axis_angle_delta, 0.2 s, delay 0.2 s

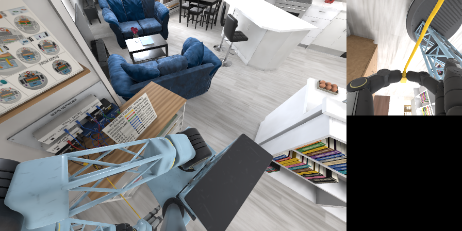R -88 364 920, -36 -26 -90, 47 -88 6, 8, tips 0 -17 157, 30 103 174, 0 14 160, -30 95 176. Base. Camera -6 158 1809, 41 -35 -84, -65 -76 0

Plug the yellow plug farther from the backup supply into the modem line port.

position: -1.3 0.0 0.0; rotation: 0.23 0.00 0.97 0.4; gripper: 0.0; thumb: 0.0 1.6 -1.0; index: 0.0 0.6 -0.4; middle: 0.0 -2.4 -1.6; ring: 0.0 0.0 0.0
